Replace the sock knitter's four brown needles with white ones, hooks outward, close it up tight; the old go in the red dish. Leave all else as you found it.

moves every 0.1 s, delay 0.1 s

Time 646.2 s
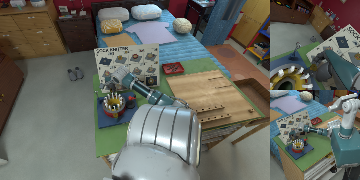C551 R464662385500600500437500578018t514530624i524564625m506562624r490543556l478542551e544619315 E430550

Rt503512497m500496499
Rt503514496i499492497m500495498
Rt504516495i499491497
hold
Rt503514496i499492498
Rt501505499i499497499m500498499
R500499498500497500500t500499500i500501500m500501500
R500499498500481500500t500498500i500501500
R500499498500462500500t500498500i500502500m500502500e514472524
R501500499500450500500t500498500i500503500m500502500
R501500499500448500500t500497500i500504500m500503500e497472530
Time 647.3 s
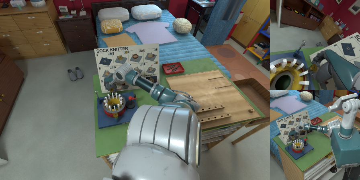C551 R464662385501600500410501544024t514527624i524566625m506566625r490543556l478542551e548610323 E430550

R501499499500448500500i500502500m500503500
R500499498500446501500r500499501l500499501
R501499499500444501500t501499500r500499502
R501499498500443501500m501501500r500498506l501498505
R501499498500443500500i500501500r500499504l501499504
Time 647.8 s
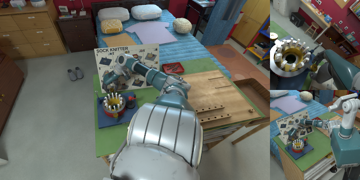C551 R464663385500600501411500454029t514525624i524568625m506569625r490542558l478541552e535601336 E430550

R501499498500443500500r500497505l501499506
R501497498500457500500r500498504
R501497497500478499500l500499504
Rl500500502
R502499497500499499500r500501501l500500501
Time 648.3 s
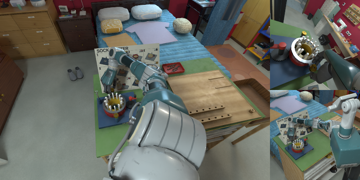C551 R465662385500600500451500413029t515525624i524569625m507569625r490539564l478539559e518597342 E430550

R501499498r500501501
hold
Rt500503500i500497500m500497500r500501501
Rt500504500i500495500m500496500
R501499498t500504500m500496500
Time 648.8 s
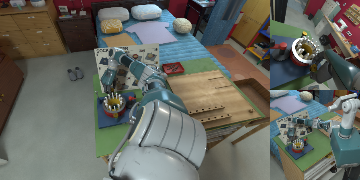C551 R465662385500600500451500413027t515526624i524568625m507568625r490540565l478539559e517597342 E430550

Rt500504500i500495500m500496500
Rt500499500i500495500m500498500
Ri500495500m500501500
R501499498500505500500t500501500i499499500m500499500
R501500498500524500500t501508499i499497499m500496499r500500499
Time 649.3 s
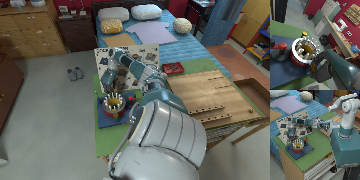C551 R465662385500600500451500413022t515527624i524562626m507566625r490541566l478539559e517597343 E430550

R501500499500543500500t501513497i499495498m499494498r500500497l501500497
R501499498500554501500t501511497i499495498
R501499499500557501500t502511497i499494498m500494498r500500497
R500499499500556501500t502512497i498493498r499500497l501500498
R500499499500555500500t503515496i498492497m500492497l500500498e536514473
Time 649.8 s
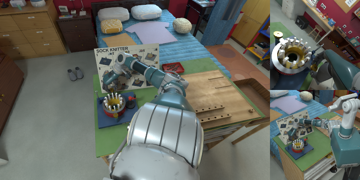C551 R464662385501600500402501481019t514530624i524562625m506565625r490540562l479539556e541602333 E430550

R500499499500553500500i498491497r500500497l500500498e523524468
R500499499500551501500r500501497l500500498
R500499499500550501500l500501498e503528470
R500499499500551500500
R500499499501541500500r500501498l500501498
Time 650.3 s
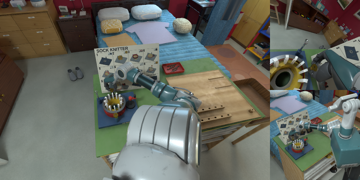C551 R464662385500600499423501564018t514530624i524562625m506564625r490541558l478540553e547614318 E430550

R500498499501522500500
hold
R501499500500501500500r499501499l500501499
hold
hold
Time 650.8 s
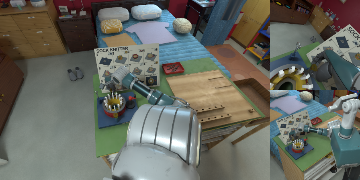C550 R464662385500600500437500578018t515530624i524562625m506564625r490542556l478541551e545618315 E430550

hold
R501498499
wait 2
Rt501515495
hold
Rt500512497i499493498m500494498
Rt500504499i500498499m500498499
R501499499500496500500t500499500i500501500m500501500
R501499498500479500500t500499500i500502500m500501500
R501499498500460500500t500498500i499502500m500502500e515469526
R501499499501450500500t500498500i500502500m500502500
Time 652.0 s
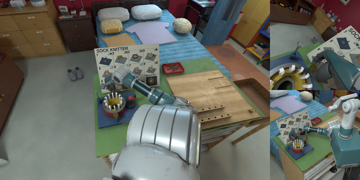C550 R464662385500600500429500571021t515528624i524564625m506565625r489543556l478542551e547616317 E430550

R501499499501450500500t500496500i500503500m500504500e496473529
R501499499500449500500t500497500i500503500m500502500
R500500498499446500500
R500499499500444501500i500502500r500500501l500500501
R500499498500443501500i500501500r500500502l501498503
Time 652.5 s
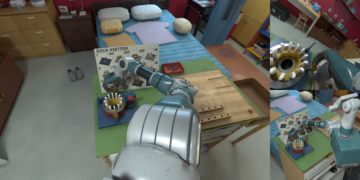C551 R464663385501600500402501482029t515525624i524568625m506569625r489543556l478542551e539602334 E430550

R500499498500443500500r500498506
R501498498500444500500m500501500r500499504l501498505
R501497498500457500500
R501497497499478500500r500500502l500500504
R502499497
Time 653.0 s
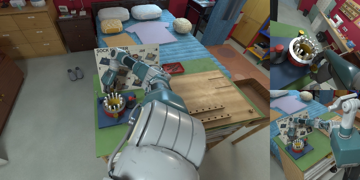C551 R465662385499600500450500414030t515524624i524569625m506569625r490541561l478539557e518597342 E430550

R502500497500499499500r500500502
Rr500500502l501500501
R500499498r500500502
Rt500503500i500496500m500496500r500499503l501500501
Rt500505500i500495500m500495500
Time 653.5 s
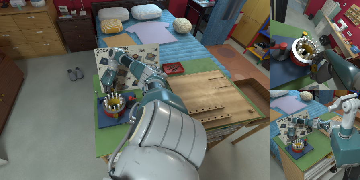C551 R465662385500600500452500412030t515524624i524569625m506570625r490541565l479539559e517597343 E430550

Ri500495500m500495500
Rt500504500i500495500m500495500
Rt500499500i500495500m500495500
Ri499497500m500499500
Rt501507498i499497499m500497498r500500499l500500499
Rt501516496i499495498m500495497r500500497l500500497
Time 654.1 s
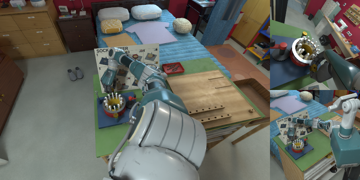C551 R465662385500600500452500412022t515526625i524562626m506564626r490540566l479539560e517597343 E430550

R501499499500505500500t502520494i499493497m500492496
R500499498500524500500t501515496i499494498m500493498r500500497
R500499498500544500500t500511497i499495498m500494498r500500497l501501498
R501499498500554501500l501501498
R501499499500556501500r500500497l501501498
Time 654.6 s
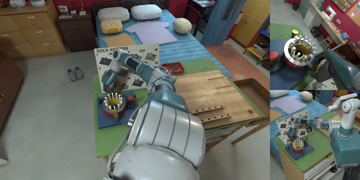C551 R464662385501600500416500446019t514529624i524562625m507564625r490540562l479540556e532600338 E430550

R500499499500556500500t502512497i499494499m499493497r500500497l500500498
R500499499500555500500t502515496i498493498m499491496l500500498e537512474
R500499499500552501500t502516496r500501497l500500498e524523469
R500499499500550501500l500501498e513527469
R500499500500550500500i499492497l500501498
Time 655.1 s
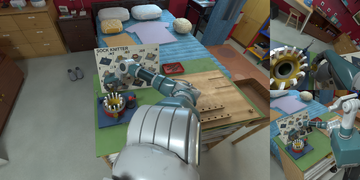C551 R464662385500600500406500534018t515530624i524562625m506564625r490541558l478541553e549608325 E430550

R500499500500551500500e491531472
R500498500501541500500t502515495r500501499
R500498500501523500500
Rt502513496i498494498m500492497r500501499
Rt501510497i499495499m500494498r500501499
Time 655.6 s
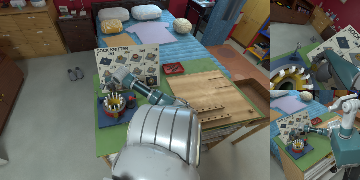C550 R464662385500600500438500578018t515529624i524562625m506564625r490542557l478541551e545618315 E430550

Rt501512497m500493498
Rt501514496i499493498m500492497r500501499
Rt501516495
hold
Rt501517495i498492498m499491497
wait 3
Rt501514496i499493498m500493497
R502499499500496500500t500505499i500498499m500497499
R502499499500479499500t500499500i500501500m500501500
R502499499500461499500t500499500i500501500m500501500
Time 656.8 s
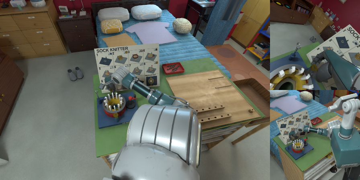C550 R464662385500600500436500577019t515529624i524562626m506564626r490543556l478541551e545618316 E430550

R502499499500451500500t500498500i500501500m500502500e510463532
R501499499500450500500t499498500i500502500m500502500
R501500498500449500500t499496500i499504500m500505500r500500501l500500501
R501499498500447501500t499497500i499505499m500505499r500499504l500500503
R500499498500446501500i500504499m500503499r500497505l500499503
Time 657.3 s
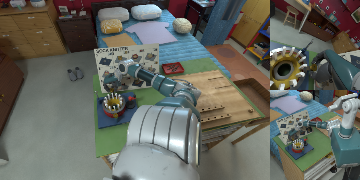C551 R464663385502600500401501513026t515526624i524566626m506567626r490543556l478541551e547604329 E430550

R500498499500444501500i500501500r500498506l501498505
R501498499500443500500m500499500l500499503
R501498499500443500500r500500504l500500503
R501498498500453500500r500500503l500500502
R501497498499473500500
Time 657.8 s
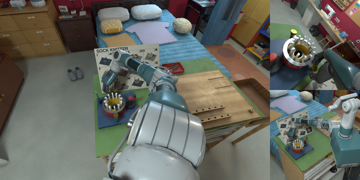C551 R465663385500600501432501426030t515524624i524569626m506569625r490540563l478540557e525598341 E430550

Rr500500502
R503498498500499500500l501500501
R502499498
hold
Rl500499501
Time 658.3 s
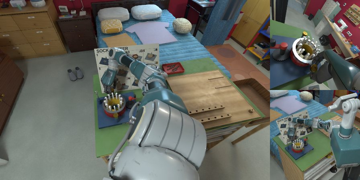C551 R465662385500600500452500413030t515524624i524569626m506569625r490540566l479540559e517597343 E430550

hold
Rt500501500i500498499
Rt500505500i500493499m500496500
Ri500494500
Rt500505500m500495500
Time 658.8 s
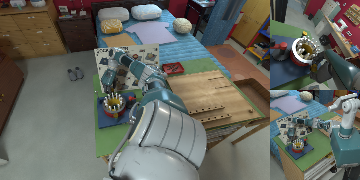C551 R465662385500600500451500413023t515527624i524564625m506566625r490540566l479539560e517597343 E430550

Rt500499500i500501500m500495500
R500499498500514500500m500495500
R500500498500535500500t500505499i500496499m500499499
R502500498500550500500t501513497i499493499m500498499r500500497l500501498
R502499498500556500500t502519495i499490498m500496498l501500497
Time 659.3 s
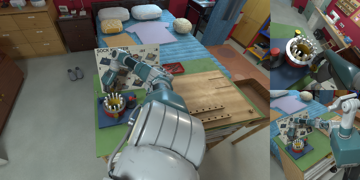C551 R465663384501600500422501437020t514528624i524562625m506564625r490540566l479539559e530599339 E430550

R501498499500557501500t503518495m500493497e550511476
R500498499500556501500i499491497m499491496r500500497l501501497
R500498499500553501500l501501497e532516472
R500498499500551501500i498491497r500500497e520521471
R500498499501551500500r500500497l500500498e510526471
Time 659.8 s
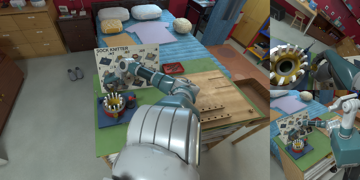C551 R464663384500600499403501525018t514530624i524562625m506564625r491540561l479540555e548605327 E430550

R500498499501551500500
R500498499501548500500r500501497l500500498
R500498500501532501500
R500498500501514500500
Rt502511497i499493498m500494498r499501498l500501499
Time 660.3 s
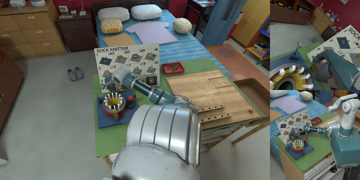C550 R464662385500600500437500578018t515530624i524562625m506564625r491541558l479540552e546617317 E430550

hold
R501498499500500500500t501513497i499492498m500493498r499501499
Rt501515495m500493497r500502499l500501499
R501498499t501516495i498491497m500492497
Rt501515495m500493497
Rt501512497i498493498m500494498
Rt501514496i499492497m500493497
Rt501516495i499491497m499492497
Rt501517495
Rt501510497i499494498m500495498
Rt500502500i499499500m501499500
R501498499500492500500t500499500i499501500m501501500
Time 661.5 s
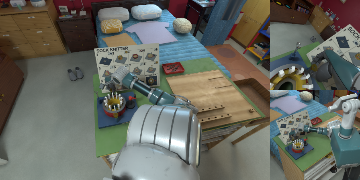C551 R464662385500600500437500578019t515529624i524562625m507564625r490543556l478542551e546616317 E430550

R501499498500474500500t500498500i500502500m500502500
R501499498500458500500t500498500i500502500m500502500e512467527
R501499499500451500500t500498500i500503500m500503500
R501499499500450500500t500497500i500505500m500504500r500498502l500499502e492476527
R501500498500449500500i500505500m500503500r500499504l500499503
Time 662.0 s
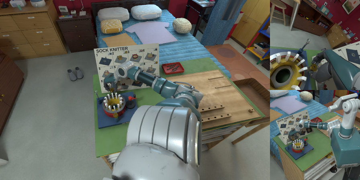C551 R464662385501600500403501524027t516526625i524567626m507568626r490543556l478542551e549604328 E430550

R500500498500447501500r500498507l501498506
R500499498500445501500i500501500r500499506l500499504
R500499498500444501500i500499500r500500504
R500499498500444500500r500500502l500500502
R501499498500444500500t499500500r500500502
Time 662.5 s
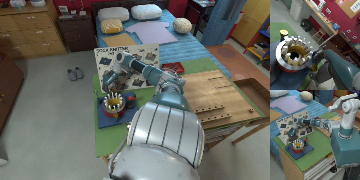C551 R464663385500600501423500436030t516524624i524570626m507570626r490541563l478540556e529599340 E430550

R501498498500459500500
R501497497499480499500r500500502l500500502
R502499497500495499500r500499501
hold
Rl501499501
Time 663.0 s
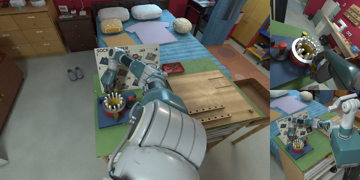C551 R465662385500600500452500413030t515524624i524569626m507570626r490540566l478540559e518597343 E430550

hold
hold
hold
Rt500504500i500495500m499496500
Rt500505500i500493500m499494500
Rt500505500
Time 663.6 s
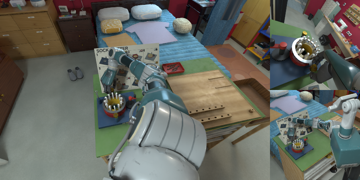C551 R465662385500600500451500413029t515525624i524568626m507569626r490540566l479539560e517597343 E430550

Rt500505500i500493500m500494500
Rt501500500i500498500m500494500
Rt500503499i499496499m500499499
Rt501510498i499494498m500497498r500501499l500500499
Rt501517496i498491497m500495497r500500497l500500497
R501499498500505500500t501514496i499492497l501500497
R501499498500524500500t502514496i498491497m500493497r500500497
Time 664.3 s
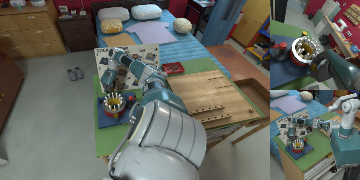C551 R465662385500600500451500413019t515529625i524563626m506563625r490540565l479539559e517597343 E430550

R501499498500543500500t502514496r500500497l501501497
R501499498500554500500
R501499499500556500500t503516495i498490497r500500497
R501498499500556501500t504518495i498489497m500492497r500500497l500500498
R501498499500555501500t504519495l500500498e539509475
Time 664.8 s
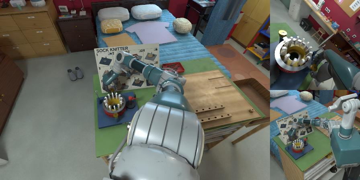C551 R464662385501600500404501472018t513529624i524562626m506563625r491540560l479540555e542600334 E430550

R500498498500552501500m499491497r499501498l500500498e526518471
R500499498500549500500i498488496r499501498l500501498e515523472
R500499499500548500500
R500499499501549500500e495530473
R500498499501543500500t505518494r500502499l500501499
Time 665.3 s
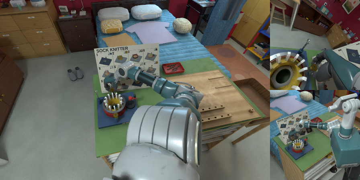C551 R464662385500600499416501555018t514530625i524563626m506563626r490541557l479541552e549610321 E430550

R500498499501525500500
hold
hold
hold
R500498499500501500500
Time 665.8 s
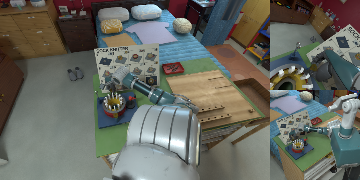C551 R464663385500600500437500578018t515529625i524563626m506562626r490542556l478541551e547616317 E430550

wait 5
Rt502518494
Rt502516495i498490496m500493497
Rt501507499i499496499m500497499
R501498498500498500500t501500500i500501500m500501500
R501498498500483500500t500499500i500501500
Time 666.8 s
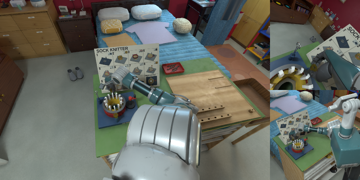C551 R464663385500600500437500578019t515528625i524563626m506562626r490542556l478541551e546616317 E430550

R501499498500464499500t500499500i500502500m500502500
R501500499501453500500t500498500i500502500m500502500e510464530
R501500499500452500500t500496500i500505500m500504500
R501500498500452500500i499506499m500506499r500498503l501498503
R500498498500450500500i499504499m501504499r500498506l500498505e474491522
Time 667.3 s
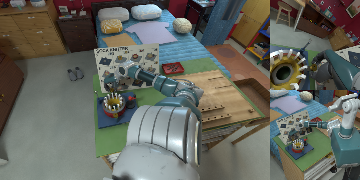C551 R464663385501600500401501516029t515525625i524568626m505568626r490542557l478541551e548602330 E430550

R500499498500448501500r500499505l500499504
R500499498500445501500i500499500m501500500r500500503l500499502
R501500499500444500500i500499500r500500502l500500502
R501499499500443500500t500501500r500500502
R501498498500448500500r500500502
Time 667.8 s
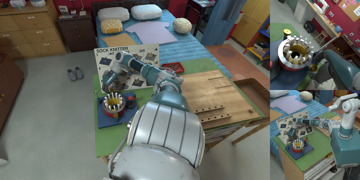C551 R464663385500600501428500430031t515524625i524569625m507570625r490541563l478539557e527598340 E430550

R501497497500467500500r500500502l501500502
R501498497500487499500r500500502
Rr500500502
Rl500500501
Rl500500501
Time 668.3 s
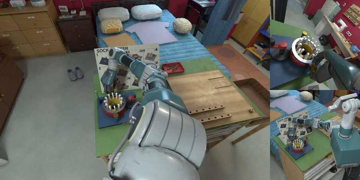C551 R465662385499600500451500413030t515525625i524569625m507570625r490541565l479539559e518597343 E430550

hold
Rt500504500i500497500m500497500
Rt500506500i500495500m500495500
Rt500506500
Rt500503500i500495500m500495500
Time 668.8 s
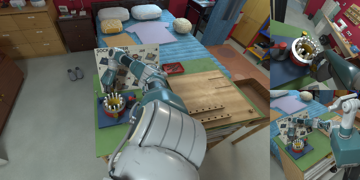C551 R465662385500600500451500413023t515528625i524566625m507566625r490541566l479539559e517597343 E430550

Rt500500499i500495500m500495500
Ri500495500m499500500
Rt500508498i500499499m500498499
Rt501515497i499497499m500496498r500500498l500500498
Rt501519495i499495498m500493497r500500497l501500497
Rt501514497m500494498
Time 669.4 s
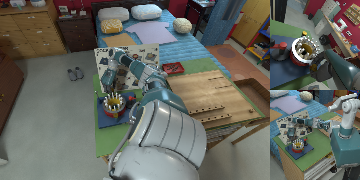C551 R465662385500600500451500413019t515530624i524563626m507565625r490541564l479539558e517597343 E430550

R501499497500505500500r500500497l501501497
R501500497500523500500t501513496r500500497
R501500498500543500500t501514496l500500498
R501499498500554500500t501516495m499493497r500500497l500500498
R501499498500557500500t502517495i499494498m499492497l500500498
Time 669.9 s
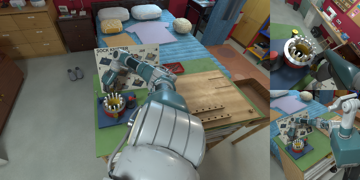C551 R464662385501600500416501445019t514530624i524562625m507565625r490540560l479540554e532599339 E430550

R500499499500555501500t503518494i498493497m499491496r500501497l500501498
R500499499500553501500l500501498
R500499498500551501500e525520471
R500499499500550501500t502517495r499501498l500501499e511535465
R500499499500551501500e500539464
